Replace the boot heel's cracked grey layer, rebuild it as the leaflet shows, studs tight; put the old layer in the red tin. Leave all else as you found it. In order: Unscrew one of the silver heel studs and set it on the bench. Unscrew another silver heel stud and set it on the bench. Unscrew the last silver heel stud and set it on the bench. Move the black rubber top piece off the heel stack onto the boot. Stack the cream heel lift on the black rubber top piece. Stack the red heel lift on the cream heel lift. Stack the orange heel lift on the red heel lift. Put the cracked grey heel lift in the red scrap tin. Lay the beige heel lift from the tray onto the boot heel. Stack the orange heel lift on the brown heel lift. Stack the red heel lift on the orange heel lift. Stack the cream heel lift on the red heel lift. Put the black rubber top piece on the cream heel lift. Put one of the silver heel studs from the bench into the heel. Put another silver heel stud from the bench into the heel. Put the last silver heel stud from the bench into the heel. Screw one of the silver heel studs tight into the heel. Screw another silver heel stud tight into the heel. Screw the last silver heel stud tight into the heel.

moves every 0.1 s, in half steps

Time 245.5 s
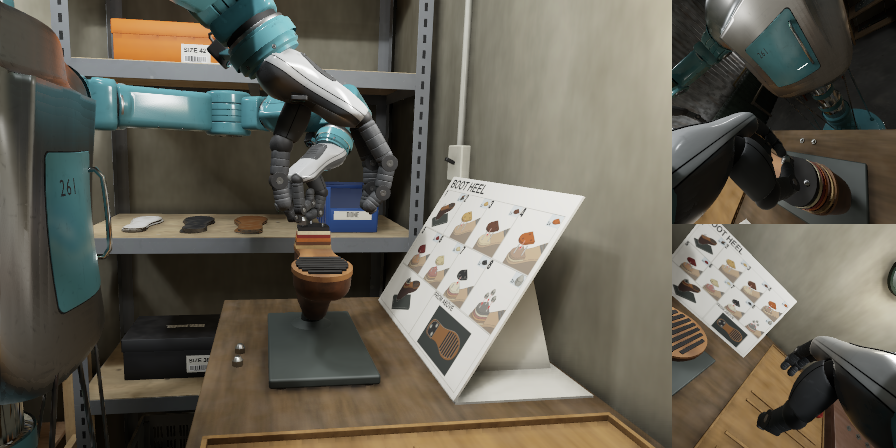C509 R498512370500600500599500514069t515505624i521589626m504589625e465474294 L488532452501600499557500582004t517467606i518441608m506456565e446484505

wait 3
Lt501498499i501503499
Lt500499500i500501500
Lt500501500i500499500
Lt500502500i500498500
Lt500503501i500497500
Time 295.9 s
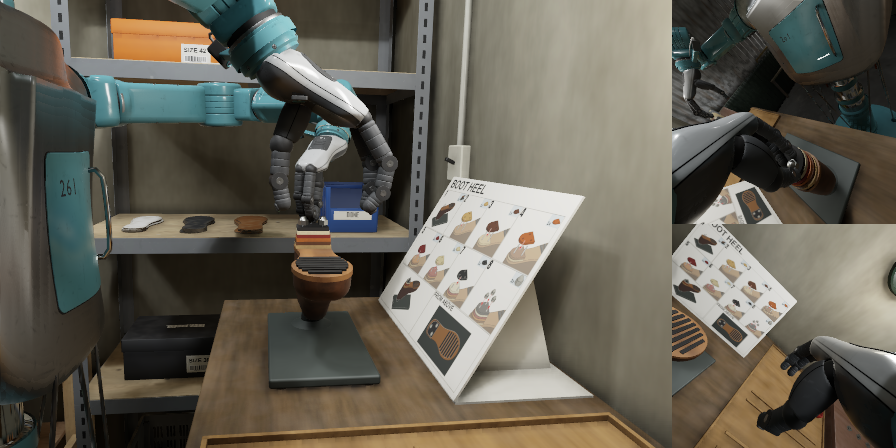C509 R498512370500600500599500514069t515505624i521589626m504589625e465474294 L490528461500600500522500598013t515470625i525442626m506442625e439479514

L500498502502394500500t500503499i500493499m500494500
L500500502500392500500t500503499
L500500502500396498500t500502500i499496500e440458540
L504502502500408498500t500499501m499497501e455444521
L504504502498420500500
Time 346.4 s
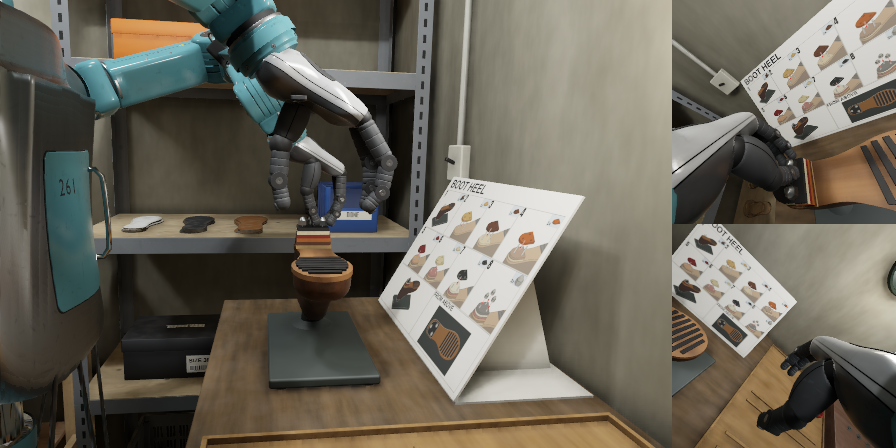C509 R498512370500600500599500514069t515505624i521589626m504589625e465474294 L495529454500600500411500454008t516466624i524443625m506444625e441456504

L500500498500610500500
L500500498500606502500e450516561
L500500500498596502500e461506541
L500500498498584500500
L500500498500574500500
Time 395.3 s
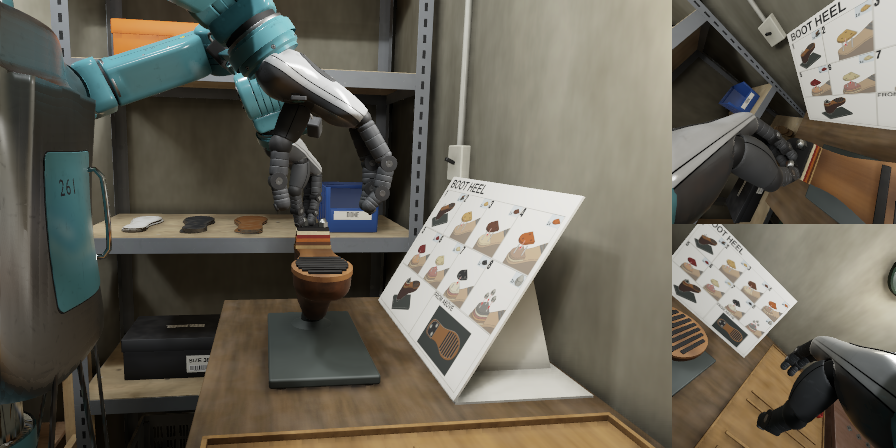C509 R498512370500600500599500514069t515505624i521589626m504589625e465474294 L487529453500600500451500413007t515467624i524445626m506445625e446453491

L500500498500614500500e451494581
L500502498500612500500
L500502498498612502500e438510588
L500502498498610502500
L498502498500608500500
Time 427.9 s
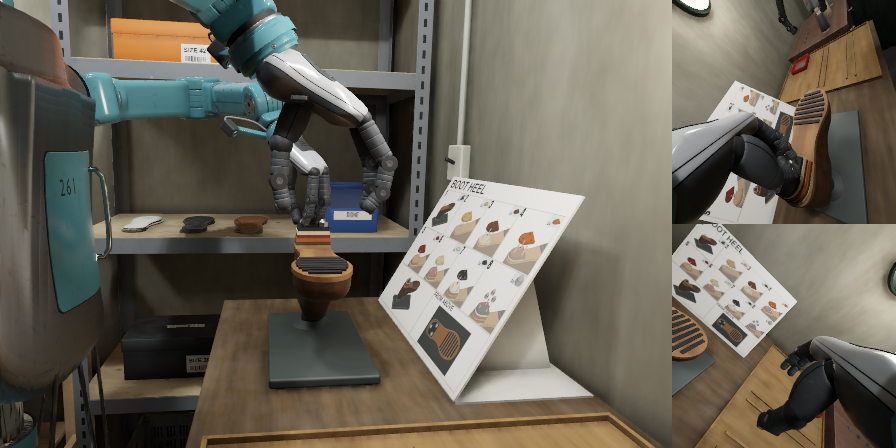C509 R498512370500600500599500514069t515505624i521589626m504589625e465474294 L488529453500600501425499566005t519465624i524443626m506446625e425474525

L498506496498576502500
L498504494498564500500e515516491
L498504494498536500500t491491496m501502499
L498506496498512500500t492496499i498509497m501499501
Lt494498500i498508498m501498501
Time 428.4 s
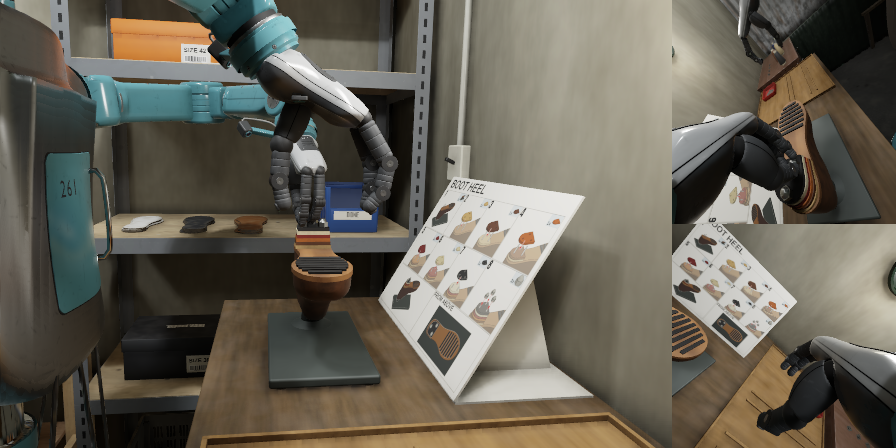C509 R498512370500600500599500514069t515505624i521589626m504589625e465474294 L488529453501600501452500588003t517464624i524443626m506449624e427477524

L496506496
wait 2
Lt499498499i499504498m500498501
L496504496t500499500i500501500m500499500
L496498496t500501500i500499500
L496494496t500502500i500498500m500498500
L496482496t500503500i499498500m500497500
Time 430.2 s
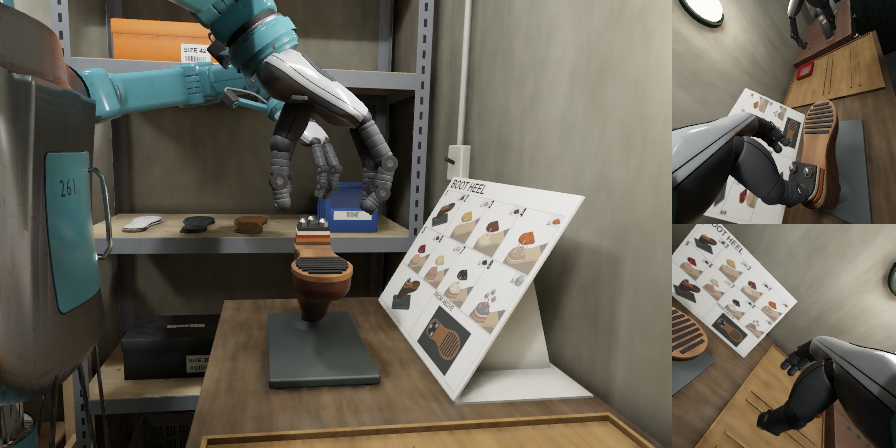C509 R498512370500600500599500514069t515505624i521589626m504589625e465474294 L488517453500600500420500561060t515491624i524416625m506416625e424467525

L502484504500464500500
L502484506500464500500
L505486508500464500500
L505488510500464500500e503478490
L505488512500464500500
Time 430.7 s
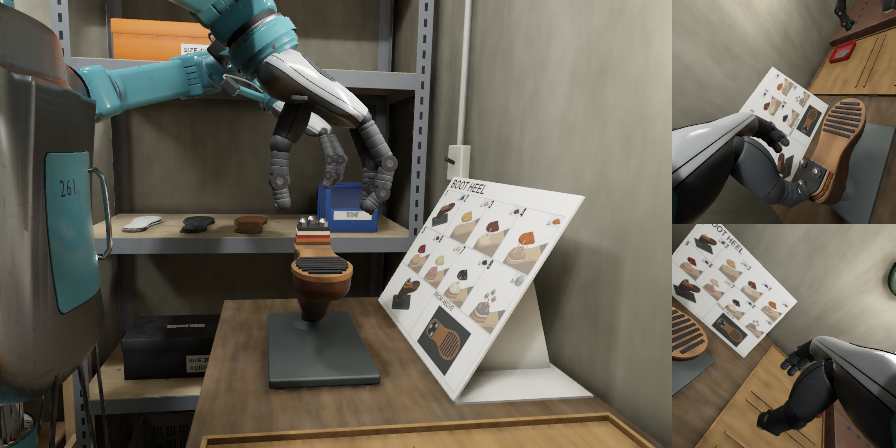C509 R498512370500600500599500514069t515505624i521589626m504589625e465474294 L489513455500600500404500528060t515491624i524416625m506415625e424463523

L505490512500464500500
L507492512500464500500
L509494513502464500500
L507496516502464500500
L505498514500470500500
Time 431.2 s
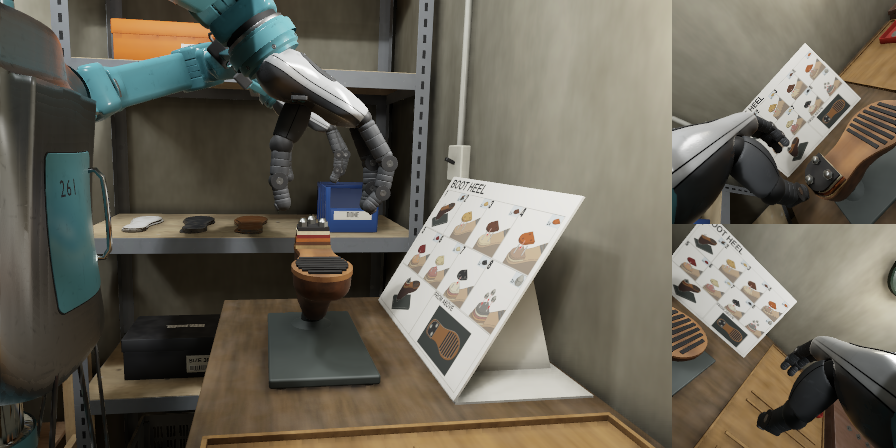C509 R498512370500600500599500514069t515505624i521589626m504589625e465474294 L491511459500600500400500495060t515491624i524416625m506415625e426459520

L505500510500478500500
L504500506500488500500
hold
hold
hold
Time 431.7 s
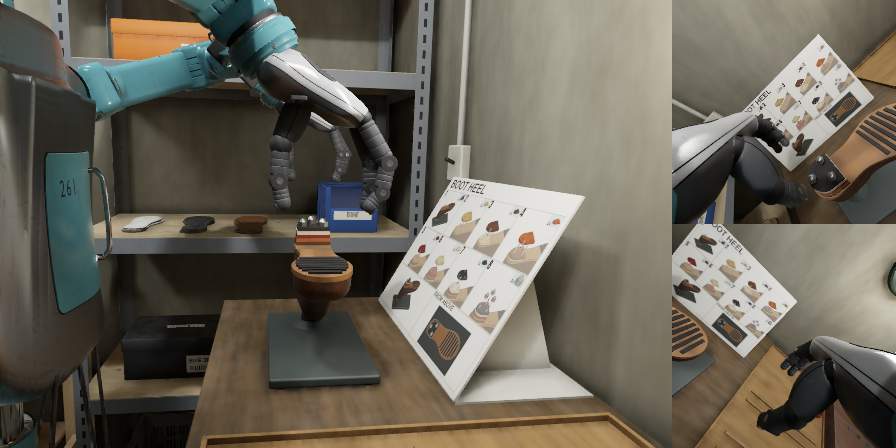C509 R498512370500600500599500514069t515505624i521589626m504589625e465474294 L491511460500600500401500487060t515491624i524416625m506415625e427458519

hold
hold
hold
hold
hold
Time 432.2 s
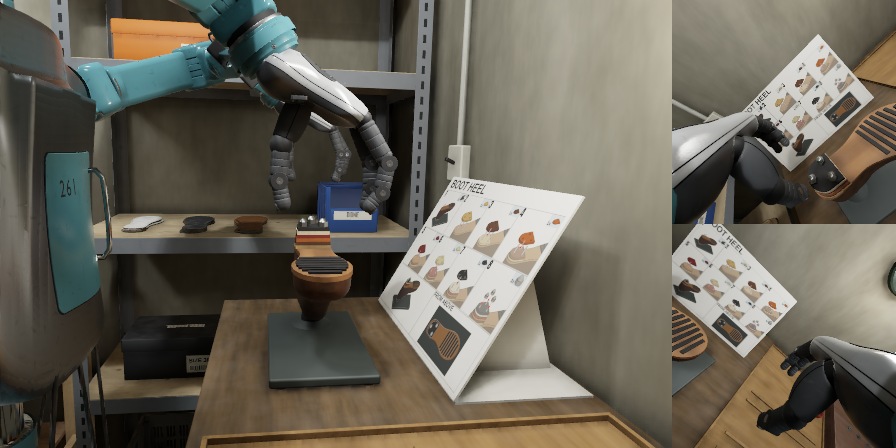C509 R498512370500600500599500514069t515505624i521589626m504589625e465474294 L491511460500600500401500488060t515491624i524416625m506415625e427458519

done
